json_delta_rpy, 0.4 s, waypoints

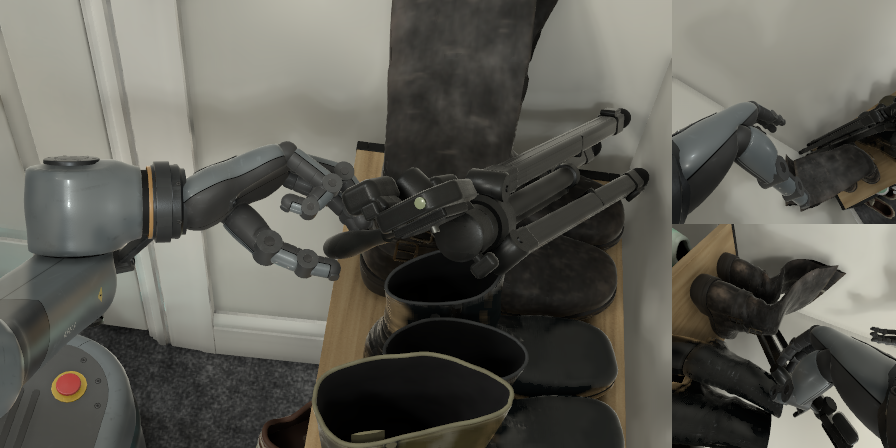R 514 -1 209, 90 -32 -29, 38 91 16, 31, tips 17 23 124, 26 71 125, 6 71 125, -13 40 66. L 565 222 516, 0 0 -100, -100 0 0, 96, tips 17 13 122, 29 -106 124, 6 -107 125, -18 -107 121. Camera 567 -536 944, -6 60 -80, 99 14 3

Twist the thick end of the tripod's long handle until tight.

{"right": {"position": {"x": 0.3, "y": 0.3, "z": 0.1}, "rotation": {"roll": -6.4, "pitch": 3.2, "yaw": -9.3}, "grip": 0.34, "thumb": {"thumb_x": -0.1, "thumb_y": -0.5, "thumb_z": 0.0}, "index": {"index_x": 0.2, "index_y": 0.0, "index_z": 0.0}, "ring": {"ring_x": -0.2, "ring_y": -0.3, "ring_z": -0.4}}, "left": {"position": {"x": -0.3, "y": 0.1, "z": 0.2}}}
